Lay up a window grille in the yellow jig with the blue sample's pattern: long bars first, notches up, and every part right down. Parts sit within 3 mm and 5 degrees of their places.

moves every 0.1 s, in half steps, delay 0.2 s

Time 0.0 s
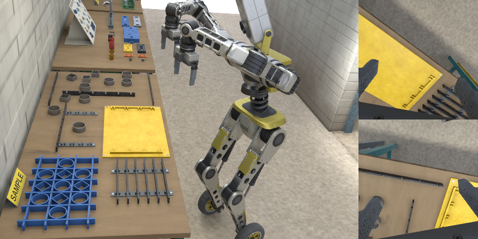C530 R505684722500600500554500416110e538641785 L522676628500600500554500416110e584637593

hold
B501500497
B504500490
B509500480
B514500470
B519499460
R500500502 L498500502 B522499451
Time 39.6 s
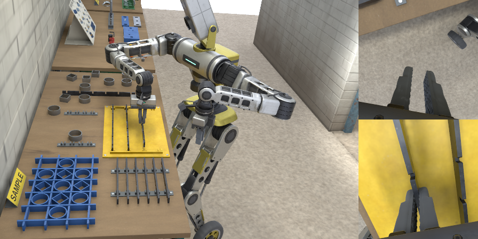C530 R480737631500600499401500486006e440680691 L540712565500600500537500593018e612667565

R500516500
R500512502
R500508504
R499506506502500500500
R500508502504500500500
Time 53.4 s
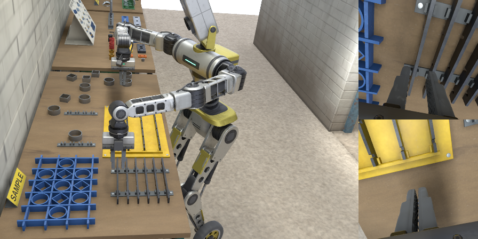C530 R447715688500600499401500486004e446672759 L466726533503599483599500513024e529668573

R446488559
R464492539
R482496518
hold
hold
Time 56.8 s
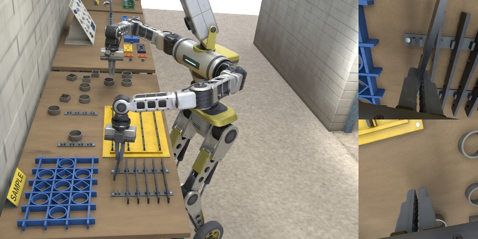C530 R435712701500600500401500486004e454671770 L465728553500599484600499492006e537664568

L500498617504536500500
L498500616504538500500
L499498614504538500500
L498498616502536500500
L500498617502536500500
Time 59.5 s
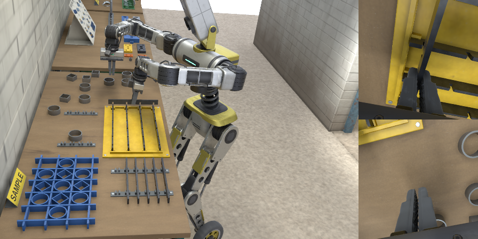C530 R435712701500600500401500486004e454671770 L466734671483599498514500401006e505664609

L500518500
L500518500
L500520498
L500522500
L500520500
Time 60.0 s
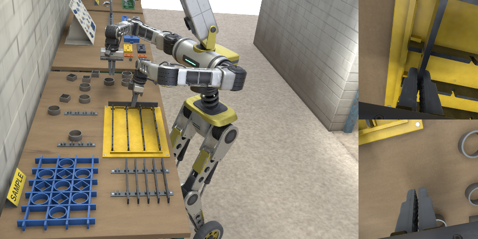C530 R435712701500600500401500486004e454671770 L466739671482598497514499401006e505666610

L502516500
L502514500
L500510500
L500504500
hold
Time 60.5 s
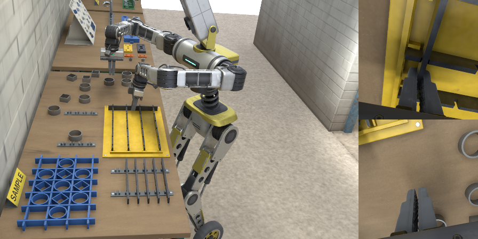C530 R435712701500600500401500486004e454671770 L466744671482598497514499401006e504669610

hold
L500502500500500500512
hold
hold
hold
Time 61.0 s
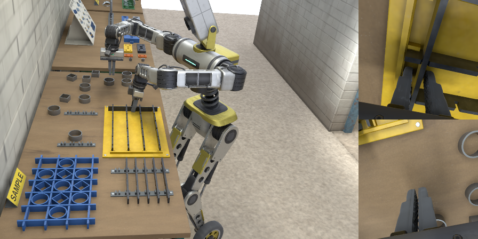C530 R435712701500600500401500486004e454671770 L466744671482598497514499401018e504669610

L500490500
L500470500
L500448498502498500500
L503432492502494498500
L509432473502486498506
L519444446504478498500
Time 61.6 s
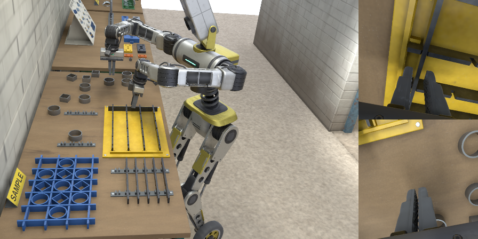C530 R435712701500600500401500486004e454671770 L466735670483598497516500401018e505664608

L528464420506470497500
L532484403506466497500
L535498393504464496500
L537502389504464496500
L539500389504464496500
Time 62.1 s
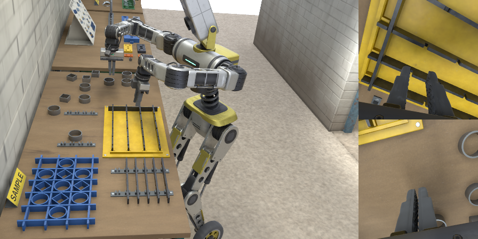C530 R435712701500600500401500486004e454671770 L473726649485599498542504409024e516659588

L539500391505464494500
L537502391505464494500
L537502391504464496500e587500438
L537500389504464496500e590498447
L537500389504464496500
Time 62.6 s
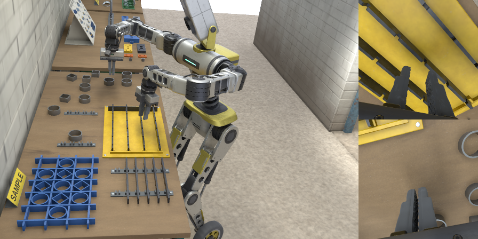C530 R435712701500600500401500486004e454671770 L483726620489599499569506428024e537659568

L537500391502464496500
L537502391503464494500
L537500391503462494500
L537500389502462496500
L537500389502464496500e571500489
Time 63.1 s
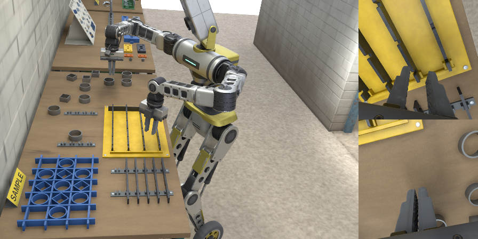C530 R435712701500600500401500486004e454671770 L493726591494600499590506456024e560661559

L539502391502464496500
L537500391500464496500
L537500391501464494500
L537500391500464496500
L537500391500464496500
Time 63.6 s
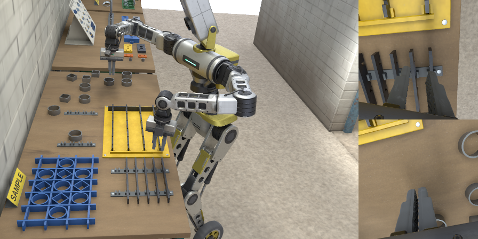C530 R435712701500600500401500486004e454671770 L503726561497600500599503488024e576663557

L532500405500468496500
L523500428500476496500
L514500457498486498500
L506500482498494500500
L502500496
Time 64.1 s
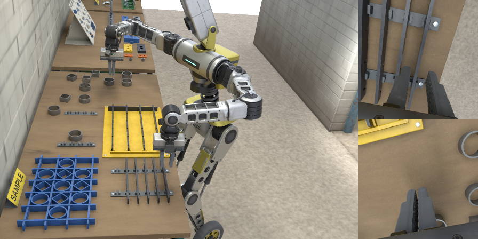C530 R435712701500600500401500486004e454671770 L510726540500600501599500513024e580665557

hold
hold
L498512504
L497526510
L497546514e496506500
L496560516
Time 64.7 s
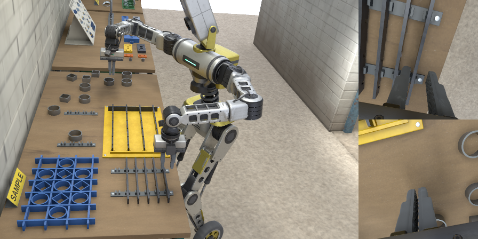C530 R435712701500600500401500486004e454671770 L510728540500600500599500514024e580666557

L499562512
L499558506
L500542502
L500526500
L500512500
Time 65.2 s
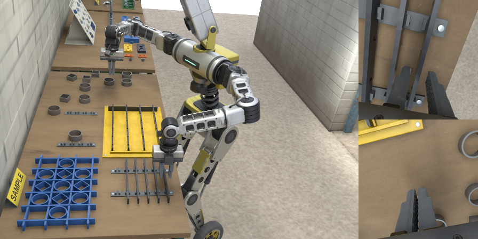C530 R435712701500600500401500486004e454671770 L510743542500600500599500514024e578669556

hold
hold
L500500500500500500476
hold
hold
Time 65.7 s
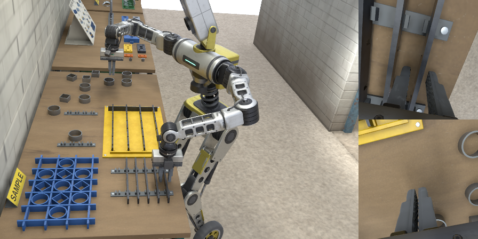C530 R435712701500600500401500486004e454671770 L510745542500600500599500514021e578670556

hold
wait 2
L500482500
L500462500
L498440502500498500500
L495434508500494500500
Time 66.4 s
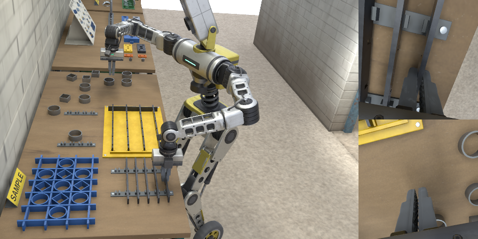C530 R435712701500600500401500486004e454671770 L510742542500600500599500514006e579669556

L489436531500484500500
L480446556500472500500
L470466579500466500500e476476502
L462488595500462500500
L462498603500462500500
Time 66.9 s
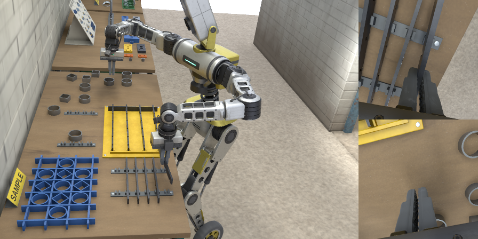C530 R435712701500600500401500486004e454671770 L506728553500600500595500532006e577663557

L462498603502460500500
L461498605502460500500
L461498605502460500500
L461498605500460500500
L462498603500460500500e424486521
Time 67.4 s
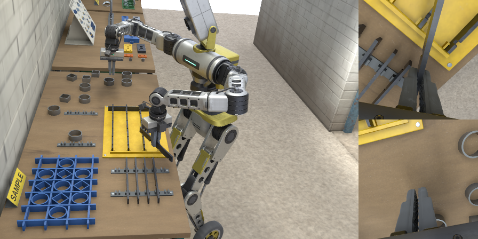C530 R435712701500600500401500486004e454671770 L496728581500600500577500563006e563661558

L462498603500460502500e421486526
L462498603500460502500e420486532
L461500605502460500500
L461498605502460500500
L462498603500460500500
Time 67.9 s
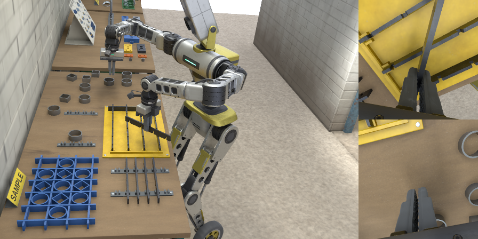C530 R435712701500600500401500486004e454671770 L486728608500600500550500587006e542658566

L462498603500460500500
L462498603502460500500
L462498603502460502500
L462498603500460502500
L464500599500462500500
